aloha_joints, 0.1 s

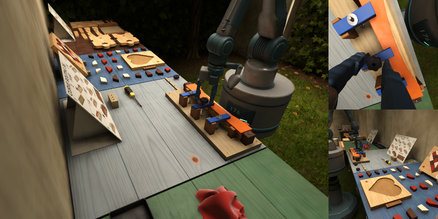R joints 16 13 144 -1 23 -41, 334 -90 110, 0 -1 -100, -42 91 -1, 45. Torso joints 173. Base. Camera 1054 260 597, -62 -53 -58, -66 75 3
[0.285, 0.220, 2.508, -0.010, 0.408, -0.712, 0.50, 0.173, 0.000, 0.000, 0.000]

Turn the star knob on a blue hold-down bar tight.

[0.318, 0.213, 2.518, -0.002, 0.408, -1.311, 0.50, 0.173, 0.000, 0.000, 0.000]
